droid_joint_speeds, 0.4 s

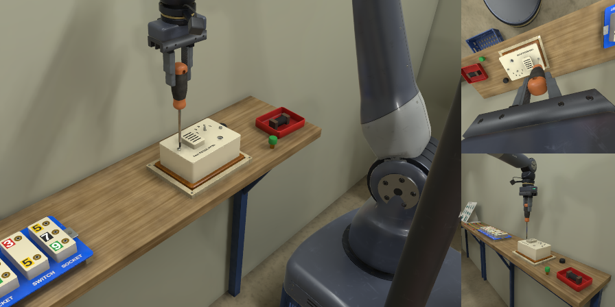R joints -16 30 68 0 82 12, 525 138 259, 0 1 -100, -8 100 1, 31. Torso joints 524. Base. Camera -242 671 720, 61 -55 -57, -64 -76 4

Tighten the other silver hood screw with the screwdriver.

[-0.01, 0.00, 0.00, -0.01, 0.01, -2.20, 0.80, 0.000, 0.000, 0.000, 0.000]
